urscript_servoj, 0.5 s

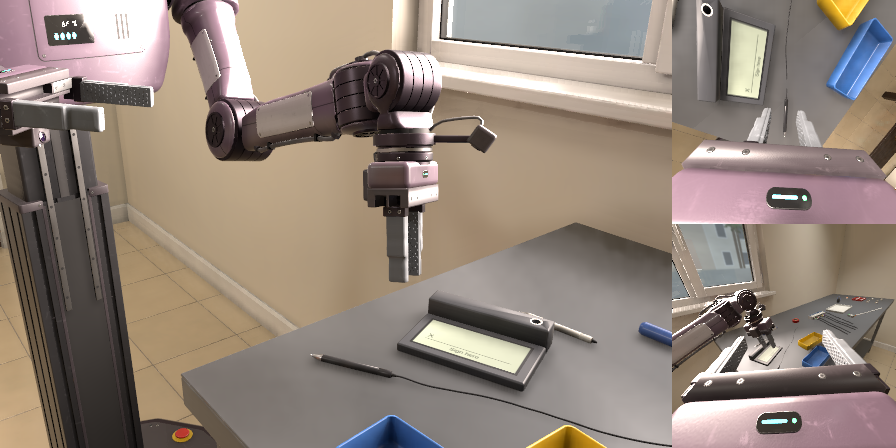R joints -5 4 27 138 -72 -16 -137, 472 -147 321, 77 63 -7, 63 -77 2, 110. L joints 35 -13 0 76 -8 -99 -148, 640 91 125, 20 -18 -96, 31 -92 24, 36. Torso joints 789. Camera 1043 -434 439, -65 66 -37, 72 70 0
servoj([-0.0951, 0.0683, 0.4765, 2.4146, -1.2509, -0.2725, -2.3824]) # right
rq_move(0) # right
servoj([0.6106, -0.2197, 0.0073, 1.3345, -0.1329, -1.7262, -2.5750]) # left
rq_move(171) # left
set_torso([0.789])

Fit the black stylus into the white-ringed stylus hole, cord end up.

servoj([-0.0953, 0.0684, 0.4771, 2.4153, -1.2515, -0.2715, -2.3820]) # right
servoj([0.8319, -0.2610, 0.0160, 0.8382, -0.0863, -1.7893, -2.5177]) # left
